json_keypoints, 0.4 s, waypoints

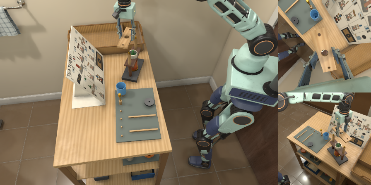R 667 -15 282, 0 -1 -100, 100 7 0, 57. Base. Camera 308 851 969, 19 -58 -79, -95 -31 0
{"arm": {"points": [667.1, -14.2, 402.1, 628.2, -17.5, 282.2, 705.2, -12.2, 281.9]}, "base": [0.0, 0.0, 0.000]}

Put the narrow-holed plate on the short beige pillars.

{"arm": {"points": [685.7, -25.7, 377.3, 650.6, -28.4, 257.1, 722.0, -24.4, 257.5]}}
